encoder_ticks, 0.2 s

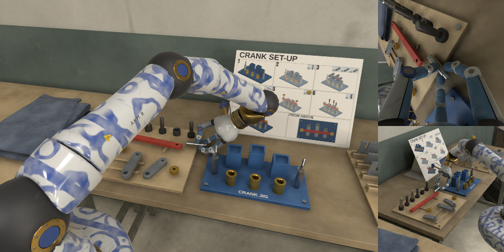R joints 16 68 -32 62 64 95 36, 579 -144 17, 3 70 -71, -4 -71 -71, 14, tips 0 -15 145, 13 7 146, -14 8 146. Torso joints 513. Base. Camera -106 -269 537, 81 20 -54, 24 -97 0
2235,2826,1678,2748,2780,3125,2463,14,0,-15,145,13,7,146,-14,8,146,513,0,0,2048

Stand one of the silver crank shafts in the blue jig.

2234,2812,1677,2751,2775,3132,2470,0,0,-10,144,4,4,142,-5,3,142,513,0,0,2048
